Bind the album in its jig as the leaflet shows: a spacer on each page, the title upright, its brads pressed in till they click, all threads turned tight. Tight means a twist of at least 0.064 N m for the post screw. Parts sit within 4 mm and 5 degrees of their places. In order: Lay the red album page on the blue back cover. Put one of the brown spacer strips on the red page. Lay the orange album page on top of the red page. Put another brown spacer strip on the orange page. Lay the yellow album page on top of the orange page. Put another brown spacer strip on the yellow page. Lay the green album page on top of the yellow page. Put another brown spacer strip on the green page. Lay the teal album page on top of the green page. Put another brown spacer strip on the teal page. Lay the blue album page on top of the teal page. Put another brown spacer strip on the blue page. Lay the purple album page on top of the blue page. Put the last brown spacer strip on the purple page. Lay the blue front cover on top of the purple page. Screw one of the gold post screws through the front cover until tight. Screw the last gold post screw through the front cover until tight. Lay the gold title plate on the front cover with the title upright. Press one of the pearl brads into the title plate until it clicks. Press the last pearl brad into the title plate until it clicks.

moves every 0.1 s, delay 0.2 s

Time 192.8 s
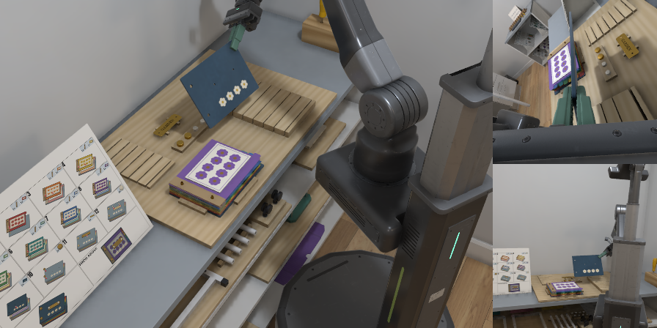C544 R490740609473543414442564550005e538652597

R493511454488501482500
R493515456488500482500
R494517458488498482500
R494518460488497482500
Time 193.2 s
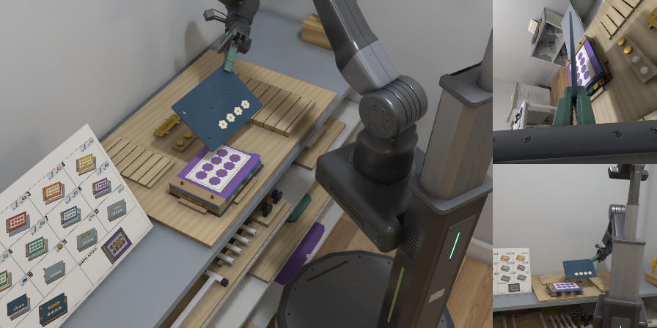C544 R487744592480535408461583540005e532652593

R495518460488498482500
R495518461489498482500
R495519464490498483500
R495520471492498487500
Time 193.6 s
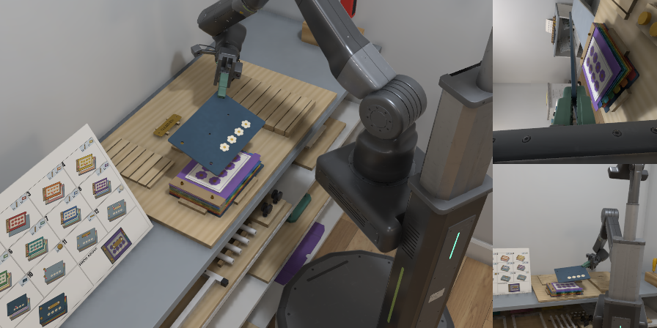C544 R484752574491522403486596523005e521660591

R497521479494499491500
R499518488496500495500
R500514495
R500508499
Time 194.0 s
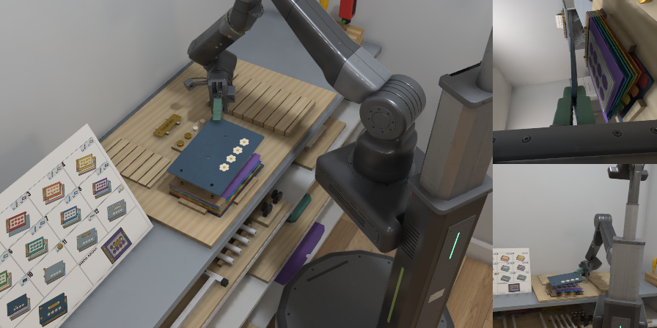C544 R482762560497511401507599511005e510671589

hold
hold
hold
hold
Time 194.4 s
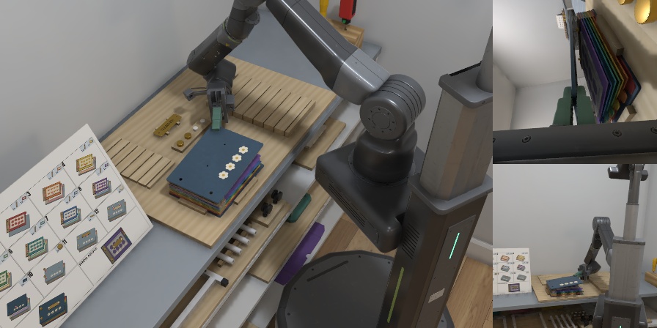C544 R481765560497510401507599510005e509673589

hold
R502498500
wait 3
R502500500
R502502500
R502504499
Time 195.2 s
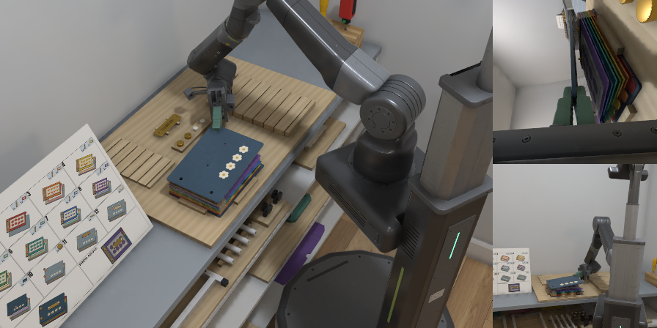C544 R482765560497510401507599510005e509673589

R502505499
R501504500
R501503500
hold
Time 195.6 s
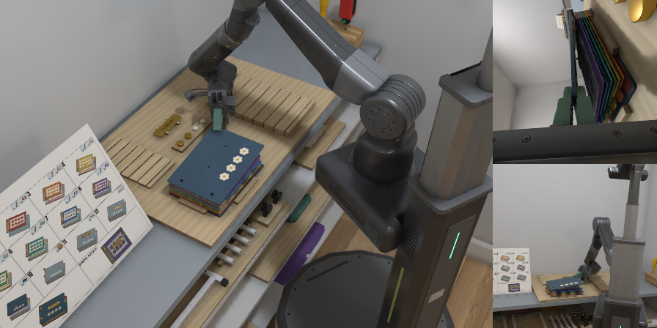C544 R482767560497510401507599510005e508674590

hold
hold
R501499500500500500526
hold
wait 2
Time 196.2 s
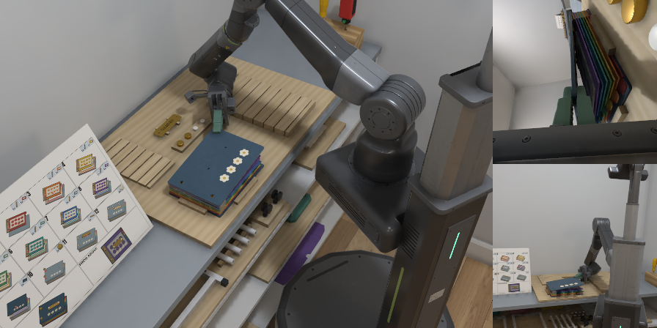C544 R482768560497511401507599510005e508675590

hold
hold
R502499501
R502499504
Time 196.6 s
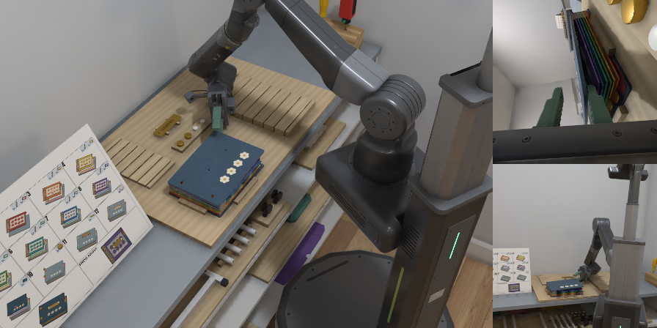C544 R482768560497510401507599510031e508675590

R501499508
R501500511
R502499514
R502498516
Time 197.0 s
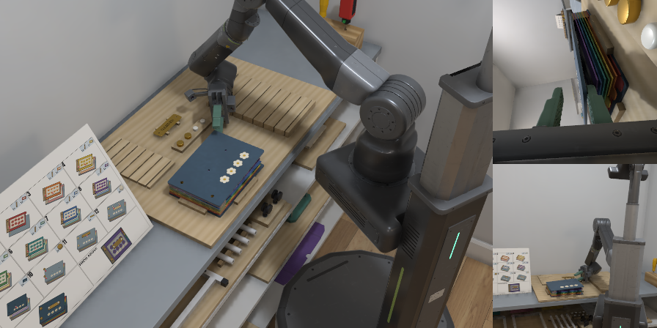C544 R482768563497510401507599510031e509676592

R502492515
R501484511
R501478508
R502477504
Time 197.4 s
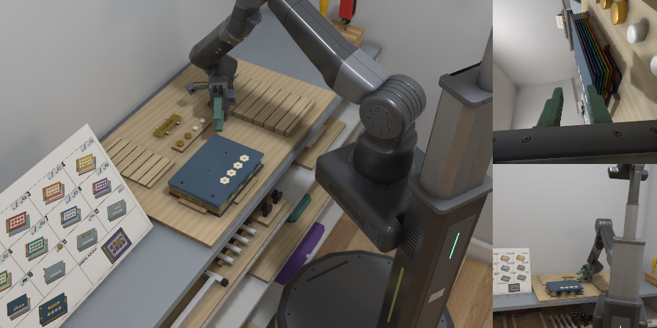C544 R482766569497510401507599510031e510676594

R501483501
R501492500
hold
hold
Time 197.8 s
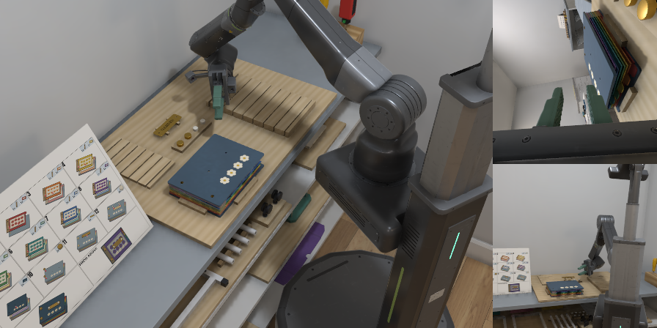C544 R482758570497511401507599510031e514670593

hold
R499500499505497503500
R497501499510493506500
R496503498515489509500
R495505498518487511500
